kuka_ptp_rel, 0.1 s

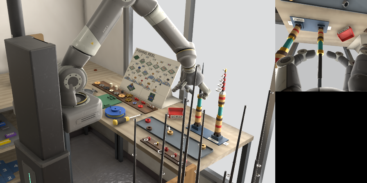R joints 24 29 -1 109 -139 -25 42, 656 -213 208, 45 1 -89, 1 100 2, 32, tips 0 -29 158, 30 123 158, 0 26 160, -30 125 157. Torso joints 795. Base. Camera -603 -1043 856, 65 65 -39, 71 -70 1

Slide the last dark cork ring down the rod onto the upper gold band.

PTP_REL {A1 2.57, A2 -1.32, A3 2.81, A4 3.13, A5 0.21, A6 1.86, A7 -2.34}
GRIP(31.8)
